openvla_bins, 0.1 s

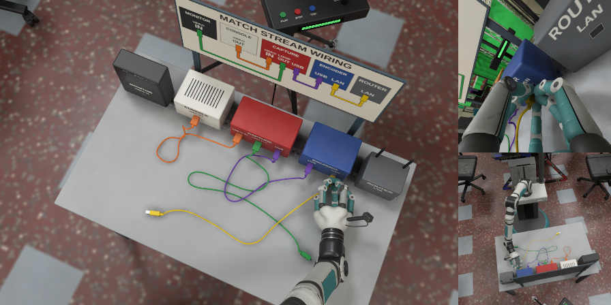R 301 89 1389, 14 -85 51, -35 44 82, 9, tips 0 -13 142, 10 -4 140, 4 7 140, -6 15 143, -12 -9 143. Base. Camera 1403, 0 -30 -95

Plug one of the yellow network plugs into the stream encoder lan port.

128 128 128 128 128 128 0 128 127 129 130 127 129 129 129 130 127 128 129 127 128 129 128 128 128
